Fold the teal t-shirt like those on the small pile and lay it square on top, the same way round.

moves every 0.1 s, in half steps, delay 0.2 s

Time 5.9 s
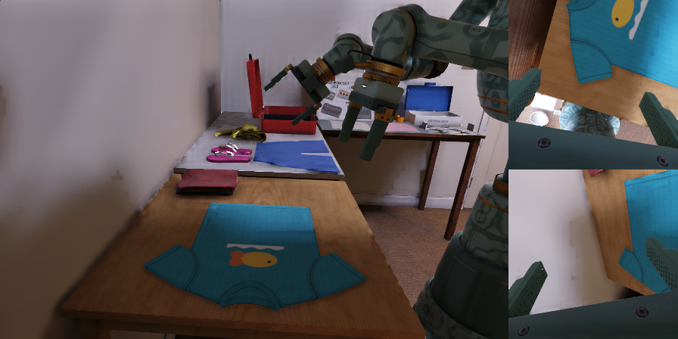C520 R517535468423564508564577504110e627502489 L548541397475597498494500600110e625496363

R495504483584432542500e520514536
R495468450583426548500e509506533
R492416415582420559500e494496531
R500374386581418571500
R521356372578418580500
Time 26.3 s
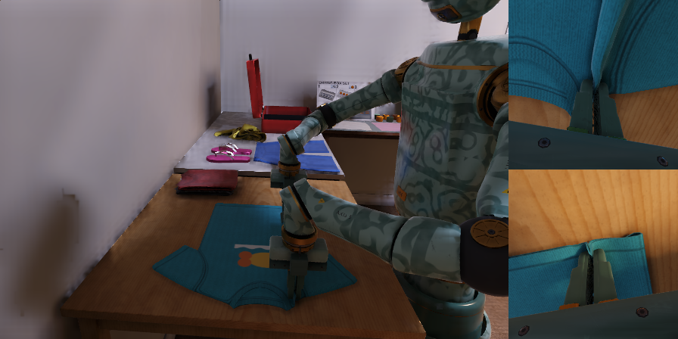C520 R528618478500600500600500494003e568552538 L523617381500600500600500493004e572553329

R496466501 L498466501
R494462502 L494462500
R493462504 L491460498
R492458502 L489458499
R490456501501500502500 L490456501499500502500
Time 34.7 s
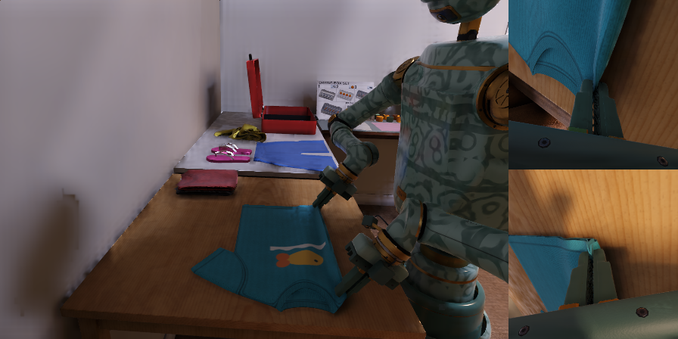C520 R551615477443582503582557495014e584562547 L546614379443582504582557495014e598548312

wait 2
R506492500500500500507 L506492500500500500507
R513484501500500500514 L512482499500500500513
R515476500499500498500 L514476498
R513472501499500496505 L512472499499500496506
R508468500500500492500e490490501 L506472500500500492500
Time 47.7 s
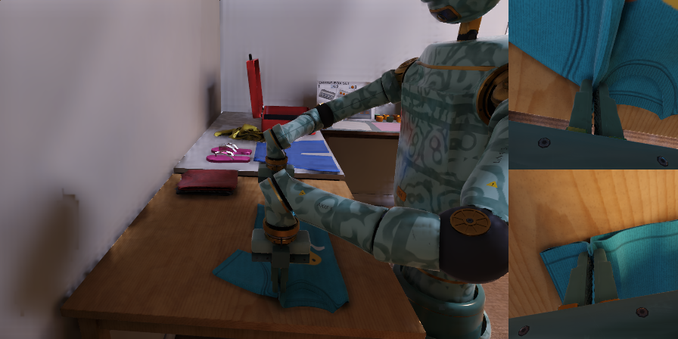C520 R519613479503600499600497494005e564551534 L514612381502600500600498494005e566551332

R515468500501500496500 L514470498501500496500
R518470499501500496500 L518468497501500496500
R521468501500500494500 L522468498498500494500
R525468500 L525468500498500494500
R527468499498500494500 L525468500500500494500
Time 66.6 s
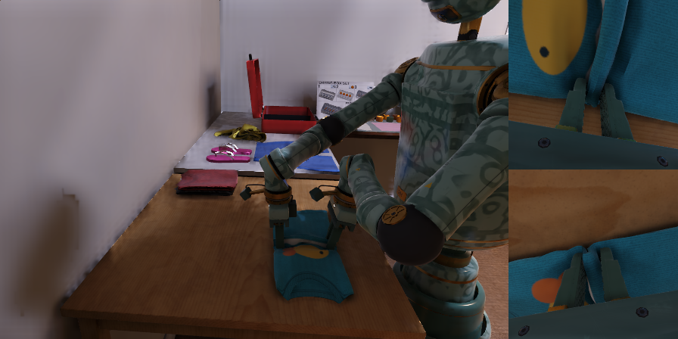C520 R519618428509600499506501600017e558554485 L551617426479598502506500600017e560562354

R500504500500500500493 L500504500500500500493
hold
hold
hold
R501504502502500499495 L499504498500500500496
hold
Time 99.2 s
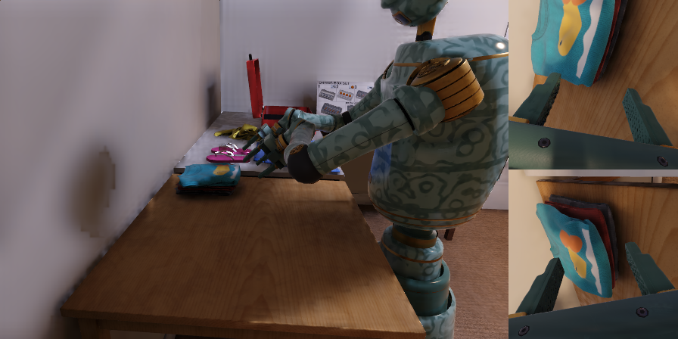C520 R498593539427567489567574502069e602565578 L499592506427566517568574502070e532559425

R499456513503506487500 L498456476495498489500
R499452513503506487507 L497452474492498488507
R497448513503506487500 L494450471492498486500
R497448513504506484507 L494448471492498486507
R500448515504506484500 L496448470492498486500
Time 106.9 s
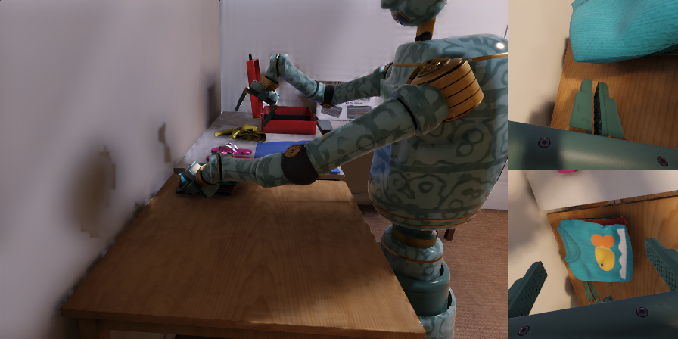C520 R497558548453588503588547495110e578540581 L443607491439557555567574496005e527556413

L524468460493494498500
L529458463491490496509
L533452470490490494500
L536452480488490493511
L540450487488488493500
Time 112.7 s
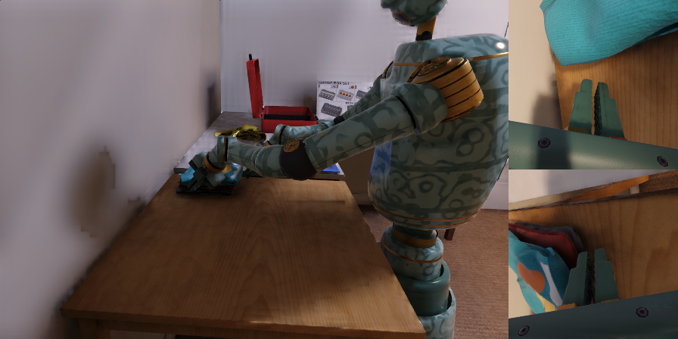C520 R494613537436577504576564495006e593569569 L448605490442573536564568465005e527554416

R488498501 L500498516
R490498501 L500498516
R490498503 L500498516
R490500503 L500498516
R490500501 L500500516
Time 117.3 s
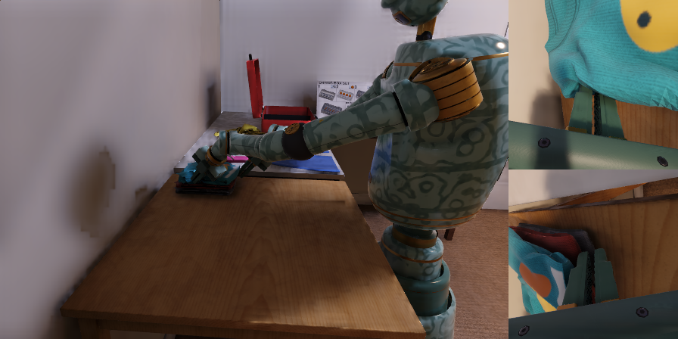C520 R488613538436577504576564495006e589568567 L448604506442573536564568465005e529548435

R529494498 L500500461
R529490498 L503500458
R529484498 L504496455500498500500
R529478500499500498504 L508494452
R527470499499500496500 L512490453500496500500
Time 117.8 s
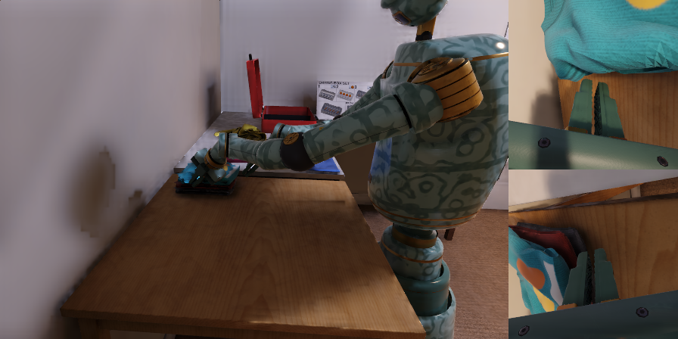C520 R494612538436577504576564495006e593568569 L449604498442573535564568465005e528552426

R525466500500500494504 L516484458499494498509
R519462501 L523476463499494496500
R512460505501500496508 L528466465499492496518
R508458506498500494500 L533458468496488495500
R505456505498500494511 L534452474496486493511
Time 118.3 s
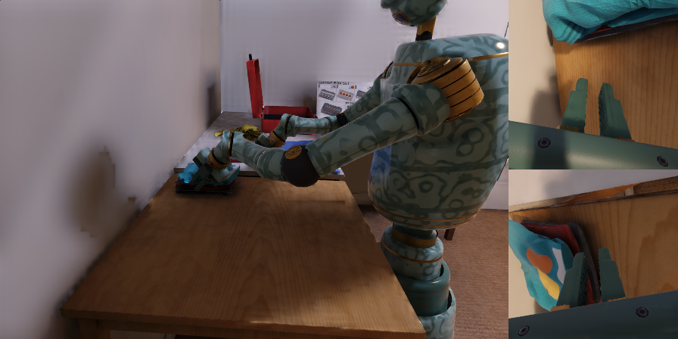C520 R500603538438579504578562495021e595566574 L453600486441574532567567468026e527555411

R504456507500500494500 L537450482496488493500e491488482
R505452511501500496511 L539450490496488493513
R505452511501500496500 L539450491496488493500
R505450511498500494512 L540450495498488492513
R503450510498500494500 L542452495498488494500
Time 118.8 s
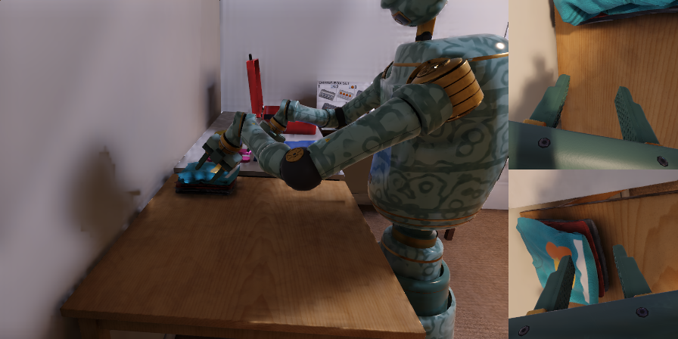C520 R501591540442581504581558495044e593562577 L463588481442578523574562474051e526554404

R501452510500500494510 L543450497496486495512
R501454510500500494500 L541450497496486495500
R501454510499500496511 L541452499496488493511
R499456511499500496500 L541454497498488492500
R496456509501500496509 L539454498498490494507
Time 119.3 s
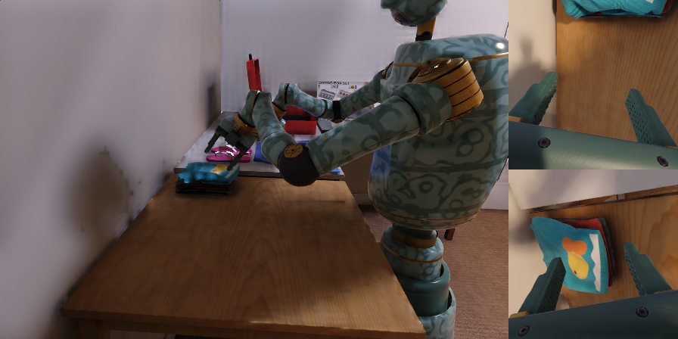C520 R502578543447584503584554495076e589555580 L474575479444581515579558482087e525552405

R496458509501500496500 L537458500496490495500
R496460509501500496509 L538462502496490493507
R497464511499500496500 L536462505498490492500
R496466507499500496508 L535464505498490492505
R494466508499500496500 L533468508498492492500e480450512
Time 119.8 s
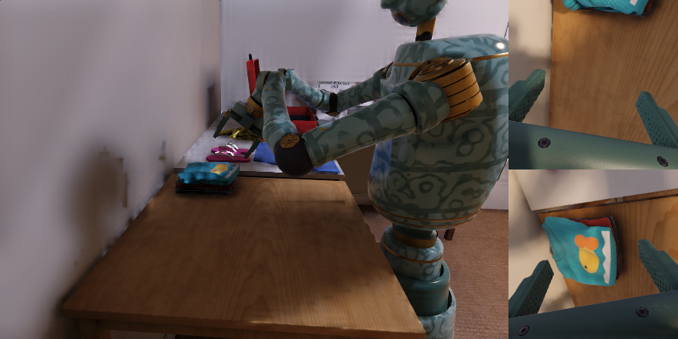C520 R501567546450586503586550495095e584548581 L484564479448585508584553489101e523548409

R494468508501500496507 L531470506498492494504e476436504
R496470507 L528472505498494494500e477430500
R495474505499500498500 L526476505498494494500e482434501
R497484503499500498500 L516484504
L506494500
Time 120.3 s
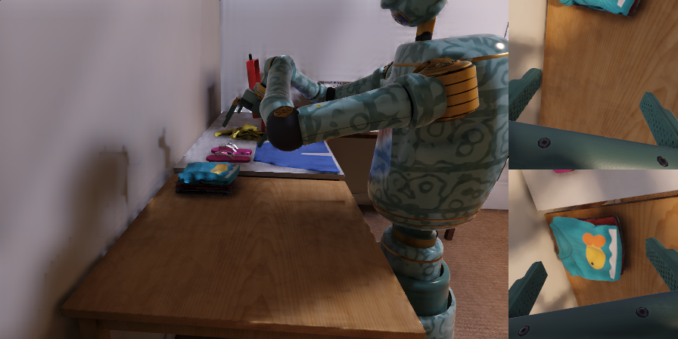C520 R499559548452588503588548495110e581542582 L492557480452588504587548494110e518535411

L502500499499500498500
R502498499
hold
hold
hold
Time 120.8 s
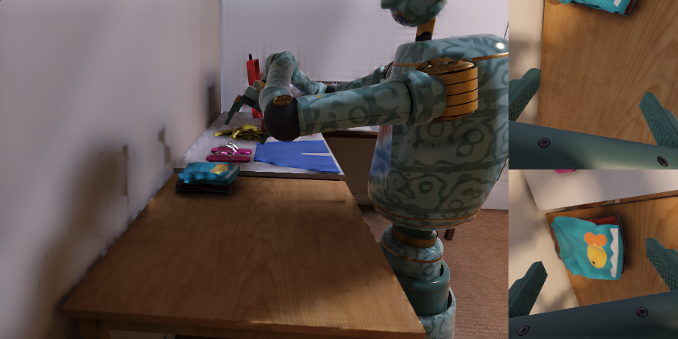C520 R499558548453588503588547495110e580540582 L493555481453588502588547495110e517529411

R490508503501498504489 L496508501500500500490
R481516507500498506474 L492518502500500500478
R475522509500496508500 L491526505499500498500
R471524508500496508483 L489530505499500498486
R469528508501496510500 L489534505
R465530509501496510484 L487536506502500499485
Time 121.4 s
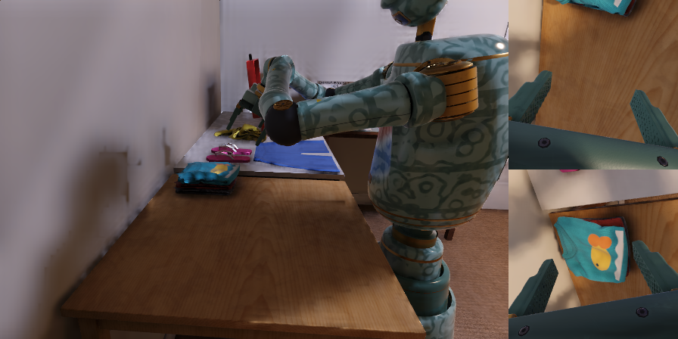C520 R495561550450587502586550496084e580543581 L492559481454589502588546495088e517532412

R464532512501494510500 L486538508
R461534510501494512485 L484542511499500498486
R459538511499494513500 L484544511
R458540512499494513490 L484546511499500498488
R458542512499496513500 L484548511
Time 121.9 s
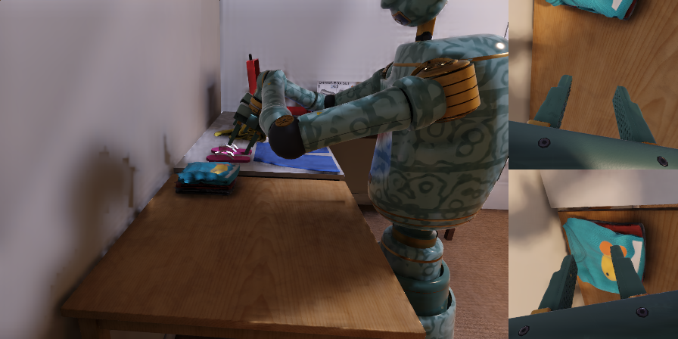C520 R486570552443582500582557501035e580550578 L488569483455589502589545495045e520541414

R457544510499496513491 L483548513502502499489
R455544510501494512500 L481546513
R453542511501494512494 L481546515499500498491
R455544510499494511500 L481546515
R457544510499494511500 L482544517502500499495
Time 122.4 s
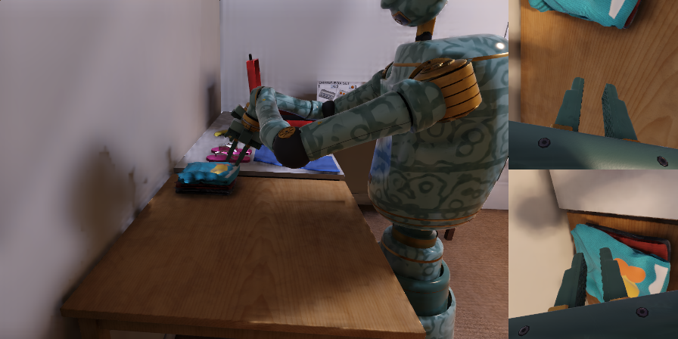C520 R474581555435576496575566504016e579555573 L483582487456590503590544495022e523547417

R460542507499494511500 L484542517502500499500
R464540506500496508497 L488540516
R468540505500498506500 L490538517
R471538502500498506500 L492536517500500500500
R479536499499500504500 L495534514
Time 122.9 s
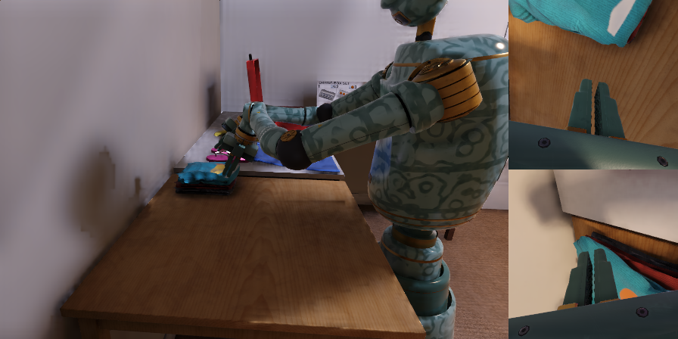C520 R463593558429570492569572508005e574556566 L478594491458591502590542495006e525550422

R484534496 L497530513
R488532493501500502500 L499526513
R490526492501500502500 L499520511
R495514495 L499512504
hold
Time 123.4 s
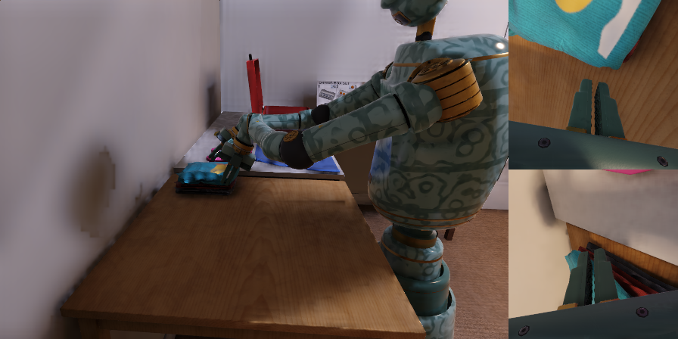C520 R457604557427567491567574508005e569556559 L476603495458591502590542495006e528551428

R500498500 L502498499
hold
hold
R500498494 L502498506
R498496486 L502498514
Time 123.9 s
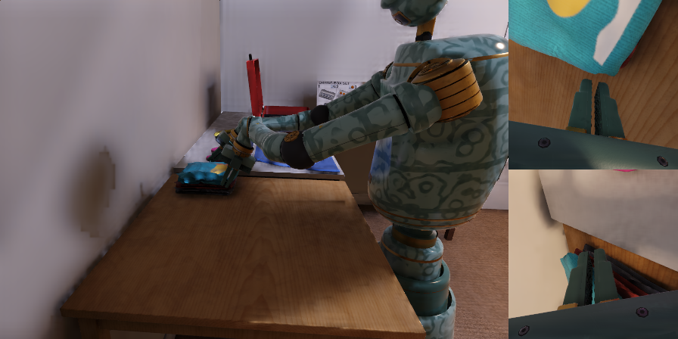C520 R456606557426567491567574508005e568556557 L476605496458591502590542495006e528552429

R498496484 L505498517
R496496486 L506500513
R492498486 L508498514
R488498487 L509498512
R489498489 L511498511
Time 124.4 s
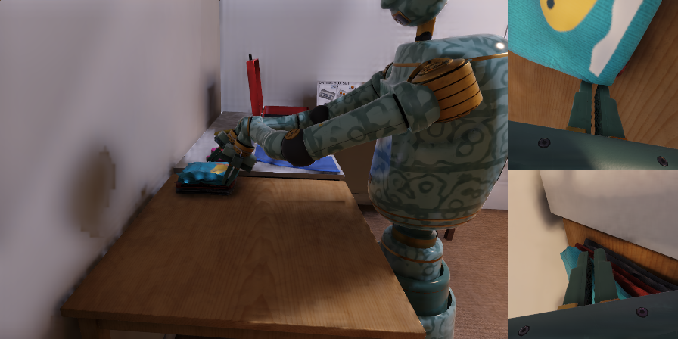C520 R456605554426567491567574508005e568557556 L477605499458591502590542495006e529551432

R491500490 L511500511
R494500493
R498498499
hold
hold
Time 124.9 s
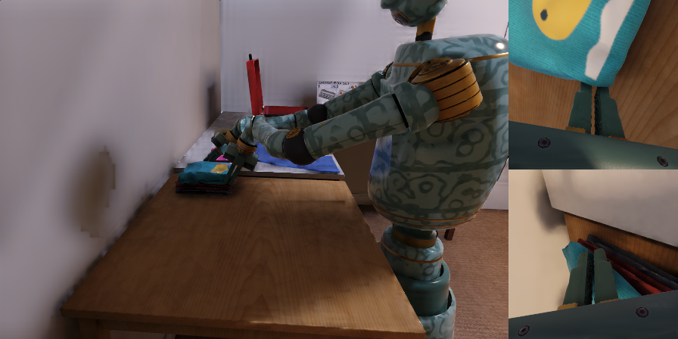C520 R453605551426567491567574508005e564555553 L479605502458591502590542495006e530551434

R498498494 L503498503
R495496491 L506498507
R494496487 L506498507
R495498489 L504500507
R495500489 L505500509
R495500491 L504498507
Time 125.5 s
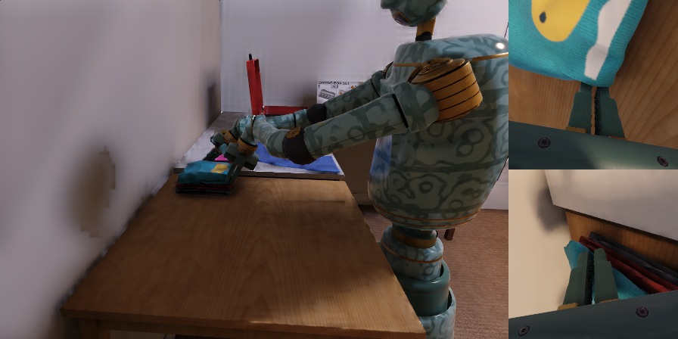C520 R452605550426567491567574508005e563554552 L479605503458591502590542495006e530551435

R498498492 L503498503
L502498501
hold
hold
hold
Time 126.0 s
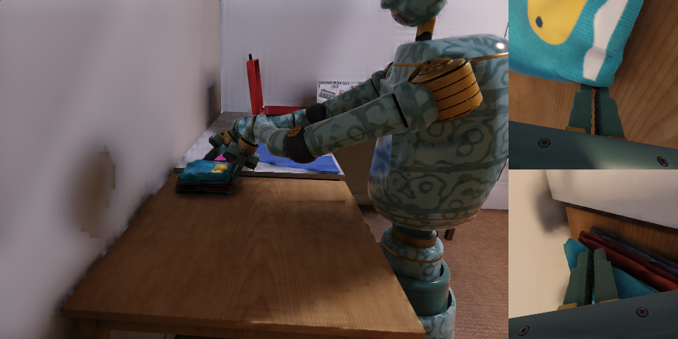C520 R451605548426567491567574508005e562554550 L480605504458591502590542495006e531551437

hold
R499498498
R498498494 L502500501
R497498490 L504500501
R497498490 L504498501
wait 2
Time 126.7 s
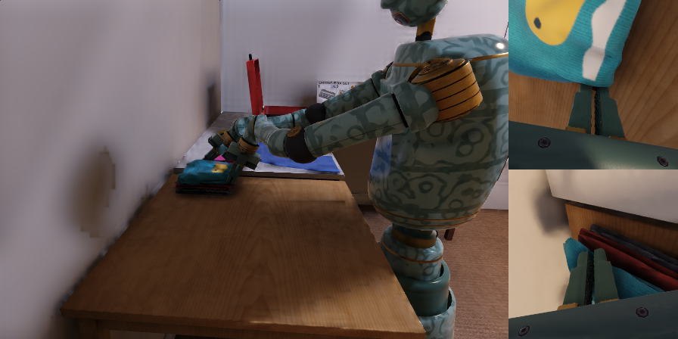C520 R450605546426567491567574508005e562553549 L480605505458591502590542495006e531551437

R500500500
hold
hold
hold
R506498513 L501498489
R510498528 L500498475
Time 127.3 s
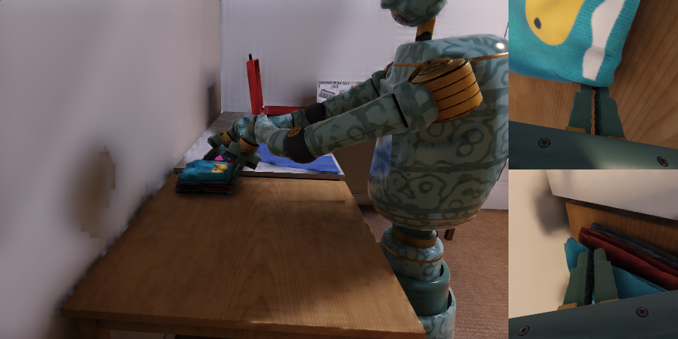C520 R450605546426567491567574508005e561553548 L480605505458591502590542495006e531551437

R514498536 L498498469
R518494535 L498494469500500500504
R522486535 L500488469
R525476532499500498504 L504480468500500500505
R528470519501500496500 L504472470
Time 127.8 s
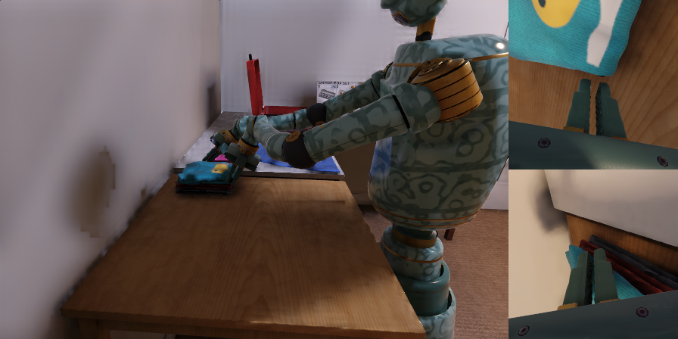C520 R453604554426567491567574508005e566555555 L480604498457590502590543495009e529553429

R531466506501500496508 L505468474500500500509
R535464499500502494500 L506464478
R536460496500504494510 L509460479500500500511
R540456493500504494500 L511458480
R542452495500504492512 L512454482500500500513
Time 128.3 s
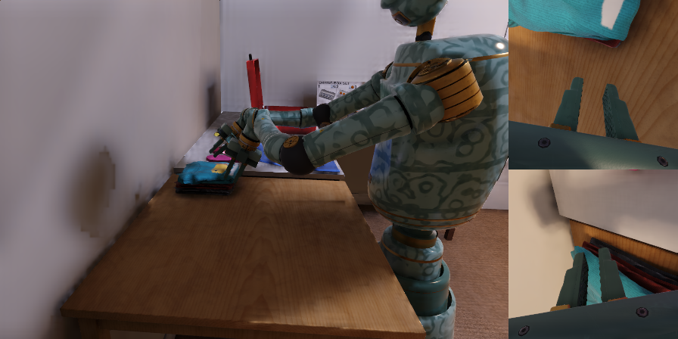C520 R460597557429570492569572508014e572556563 L481597492457590503590543494023e527553422

R545450496500504492500 L512452484
R544450494500506492511 L515450486499498502511
R544454494500506492500 L515452486
R544454494499506490511 L515452488501500502511
R544456492499504490500 L516454489
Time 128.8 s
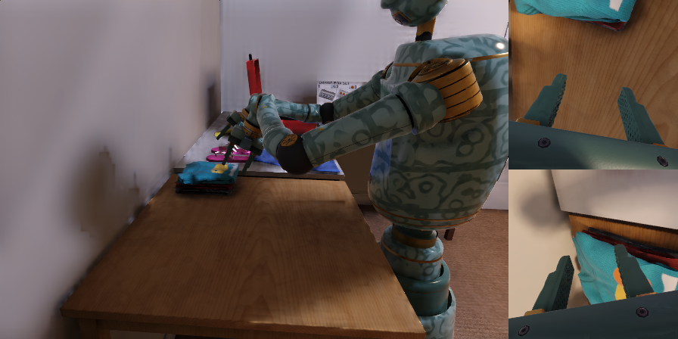C520 R471585556433574496574567505047e578556571 L484585487457590503590543495059e525550417

R541456491499504490512 L516454489498500501510
R541458491501504489500 L516454489498500501500
R541460489501504489511 L516458491501500502509
R540462487499506490500 L516458491
R538462488499506490511 L514460492499500502508
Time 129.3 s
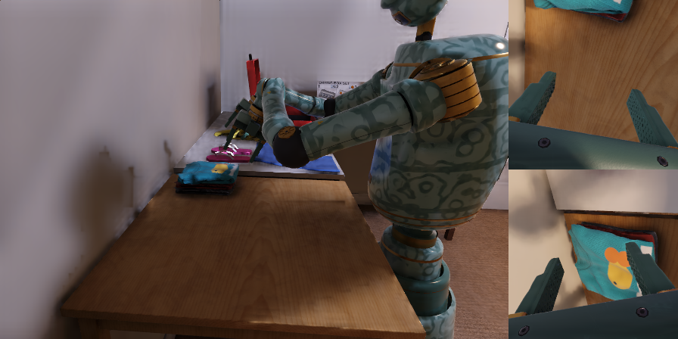C520 R482573554440580499580560502070e581552576 L488573484455589502589545495080e522545415

R536464486499504490500e495482505 L515460494
R534468487499504490510e493482504 L515462494500500500507
R532470487499504490500 L515466494
R530474488499504490508 L515470496501500502506e488460493
R528474488499504490500 L514470498
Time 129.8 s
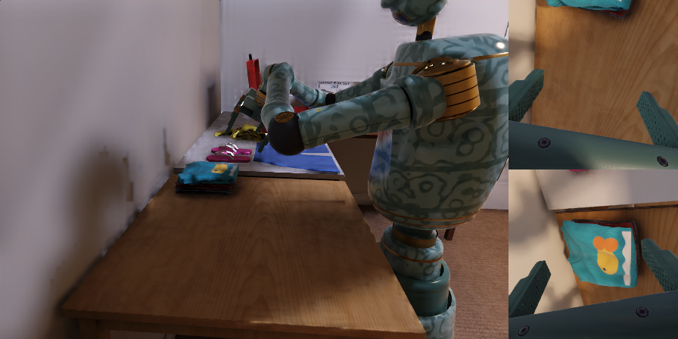C520 R492564551447585502585553498102e581547579 L492562483454589503589546495104e519537413

R526478489498504492500 L512474497
R515486494499502496500 L508484498
hold
hold
hold
